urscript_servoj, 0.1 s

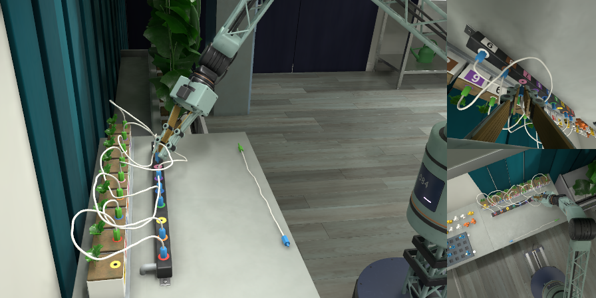R joints 21 52 96 81 37 -132, 983 -158 905, 54 43 -73, -64 76 -3, 13. Torso joints 133. Base. Camera 1007 1041 1583, -16 -86 -49, -99 16 4
servoj([0.3730, 0.9083, 1.6704, 1.4084, 0.6436, -2.3056])
rq_move(236)
set_torso([0.133])
set_base([0.000, 0.000, 0.0000])

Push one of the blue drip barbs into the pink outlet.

servoj([0.3712, 0.9090, 1.6691, 1.4037, 0.6416, -2.2992])
rq_move(255)
set_base([0.000, 0.000, -0.0001])
